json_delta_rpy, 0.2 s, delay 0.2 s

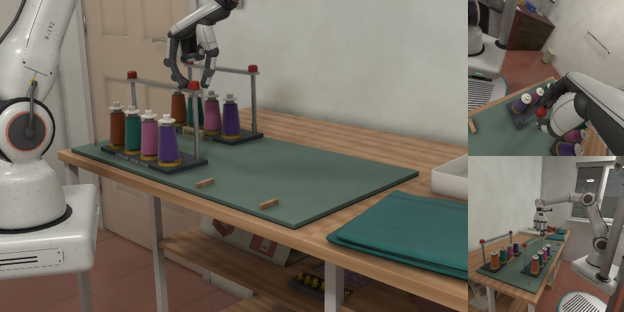R 425 323 223, 0 0 -100, -88 47 -1, 34, tips 21 39 177, 34 94 178, 9 94 178, -14 57 93, -31 55 85. Base. Camera 281 -1173 466, 15 95 -28, 99 -17 -3

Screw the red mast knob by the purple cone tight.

{"arm": {"position": {"x": 0.0, "y": 0.4, "z": -0.1}, "rotation": {"roll": 0.0, "pitch": 0.0, "yaw": -1.4}, "grip": 0.07, "thumb": {"thumb_x": 0.1, "thumb_y": 6.5, "thumb_z": 0.0}, "index": {"index_x": 0.1, "index_y": -2.2, "index_z": 0.2}, "middle": {"middle_x": 0.0, "middle_y": -1.5, "middle_z": 0.1}}}
